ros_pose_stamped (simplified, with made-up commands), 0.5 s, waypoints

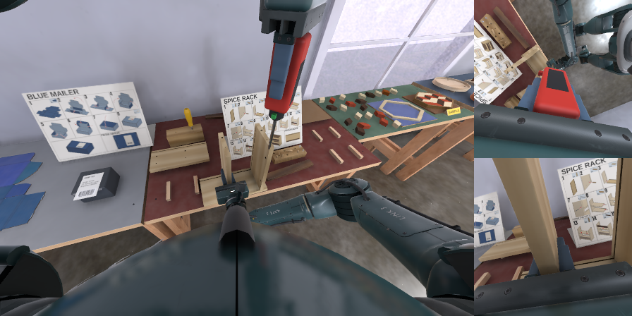R 477 44 900, 96 28 -3, 28 -96 -1, 16. L 370 -74 1289, 0 0 -100, -87 49 0, 42. Base. Head 0 49. Camera 108 0 1404, 66 0 -75, 0 -100 0
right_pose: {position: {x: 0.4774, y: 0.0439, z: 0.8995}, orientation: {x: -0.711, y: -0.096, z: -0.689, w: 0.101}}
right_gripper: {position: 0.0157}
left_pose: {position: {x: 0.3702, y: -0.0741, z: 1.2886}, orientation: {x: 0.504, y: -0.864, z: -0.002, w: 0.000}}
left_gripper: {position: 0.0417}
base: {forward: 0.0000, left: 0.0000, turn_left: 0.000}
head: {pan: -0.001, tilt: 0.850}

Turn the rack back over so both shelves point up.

right_pose: {position: {x: 0.4771, y: 0.0429, z: 0.8948}, orientation: {x: -0.715, y: -0.094, z: -0.685, w: 0.102}}
right_gripper: {position: 0.0000}
left_pose: {position: {x: 0.3697, y: -0.0743, z: 1.2898}, orientation: {x: 0.506, y: -0.863, z: -0.003, w: 0.002}}
left_gripper: {position: 0.0317}
base: {forward: 0.0001, left: -0.0001, turn_left: 0.000}
head: {pan: -0.001, tilt: 0.849}
